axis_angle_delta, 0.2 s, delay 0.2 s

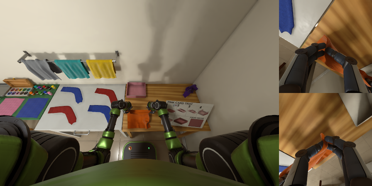R 453 -113 137, 1 -2 -100, -65 -76 1, 0, tips 0 -5 142, 12 7 144, -12 6 145. L 454 114 138, 1 1 -100, 58 -81 0, 0, tips 0 9 143, 12 -7 144, -12 -8 145. Base. Head 0 57. Camera 102 0 1020, 54 0 -84, 0 -100 0

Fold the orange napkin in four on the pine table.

right position: 4.1 -0.2 -2.0; rotation: 0.86 0.51 0.02 1.2; thumb: 0.0 1.3 -0.7; index: 0.0 -1.1 -0.5; middle: 0.0 -1.0 -0.5
left position: 4.2 0.2 -2.0; rotation: -0.12 0.97 0.22 0.9; thumb: 0.0 -1.5 -0.7; index: 0.0 1.1 -0.5; middle: 0.0 1.1 -0.5
base: 0.0 0.0 0.0
